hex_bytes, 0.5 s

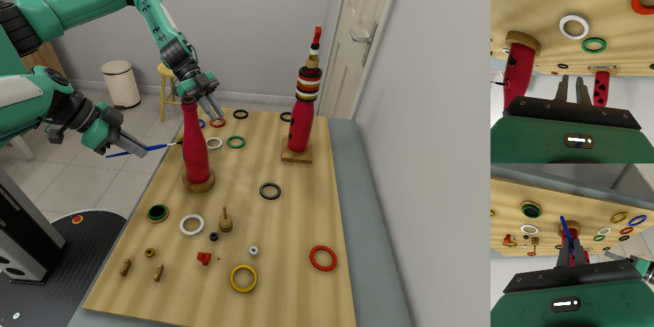R -242 403 472, 59 79 17, -27 0 96, 8. L -79 422 650, 56 61 -56, 70 1 71, 16. Base. Camera 542, 0 69 73, 100 -1 0

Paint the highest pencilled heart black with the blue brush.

86D859881800800800FFA800800800800800800DA7800800800
